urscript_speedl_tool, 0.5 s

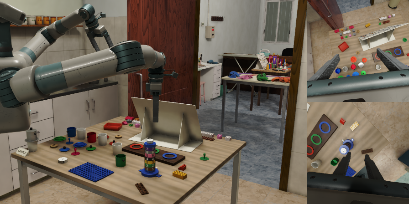R 13 401 1410, 0 100 0, -1 0 -100, 48. L -275 149 1912, 33 87 37, 75 0 -66, 128. Base. Camera 710, 0 23 97, 100 -1 0

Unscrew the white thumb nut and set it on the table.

speedl(in_tool([-0.045, -0.100, 0.139, 0.00, 0.01, 0.39]), a=5) # right
rq_move(160) # right
speedl(in_tool([0.000, -0.001, 0.000, 0.00, 0.00, 0.00]), a=5) # left
rq_move(0) # left
set_base([0.000, 0.000, 0.000])
